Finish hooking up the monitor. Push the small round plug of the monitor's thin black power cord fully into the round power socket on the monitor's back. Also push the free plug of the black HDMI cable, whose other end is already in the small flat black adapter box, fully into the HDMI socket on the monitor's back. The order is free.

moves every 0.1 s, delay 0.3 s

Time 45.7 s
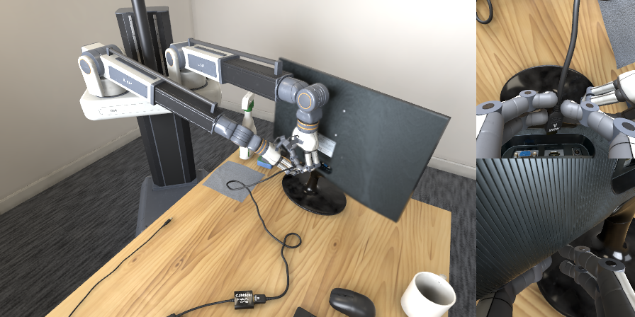C537 R552660447585553493492500400009t500486645i512512647m488512647e479620463 L546637419499600502451498587008t500514631i512494629m488485631e531577438

Rt500499500
hold
hold
R498498501500500499500 L491502493500501499500
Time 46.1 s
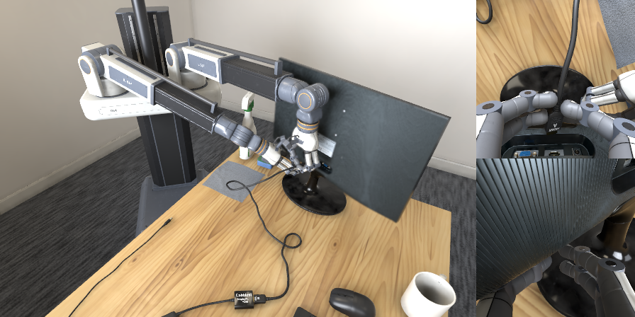C537 R552660447585553493492500400009t500486645i512512647m488512647e479620463 L546637419499600502451498587008t500514631i512494629m488485631e531577438

R498499501500500497500 L483506486500502498500
R498500501500501496500 L477510481500502498500
R498501501500501496500 L475512479500502497500
R497501501500500496500 L476515479500503497500
R497500500500500497500t500501500 L478519482500503498500
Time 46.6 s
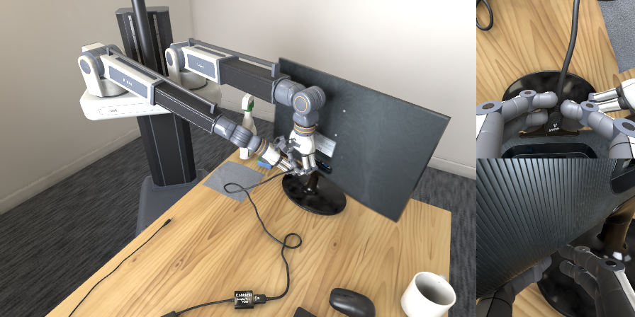C537 R552660447586551493492500400009t500486645i512512647m488512647e478621463 L543639416501600502452498588008t500514631i512494629m488485631e528579435

L480524485500502498500
R499499501500500499500 L482528487500502497500
L486530490500502498500
L491530493500502499500
